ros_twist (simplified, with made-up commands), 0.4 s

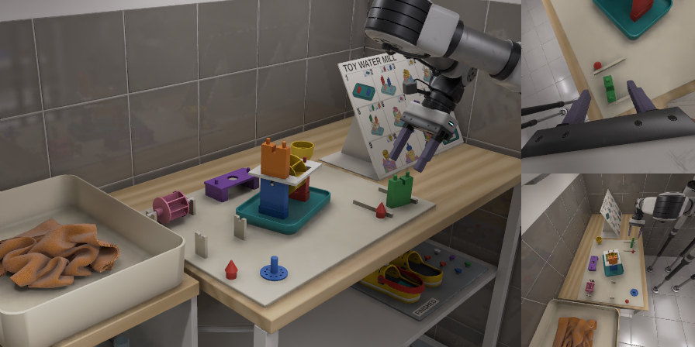R 541 8 112, 18 51 -84, 94 -34 0, 66. Base. Camera 27 1183 590, 57 -73 -38, -78 -62 2

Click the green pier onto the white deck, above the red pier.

twist: {linear: {x: 0.010, y: 0.029, z: -0.104}, angular: {x: 0.00, y: 0.00, z: 0.00}}
gripper: {position: 0.042}
cmd_vel: {linear: {x: 0.000, y: 0.000}, angular: {z: 0.000}}
